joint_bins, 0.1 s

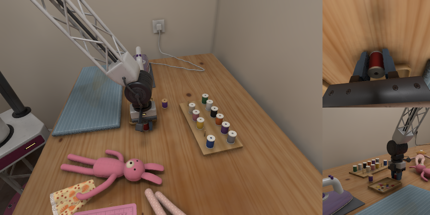R joints -36 16 28 103 0 32 80, 622 435 19, 0 0 -100, -69 -72 0, 27. Camera 1018 73 539, -50 59 -63, 79 61 -6

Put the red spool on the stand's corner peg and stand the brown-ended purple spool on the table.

128 127 128 128 128 129 128 0
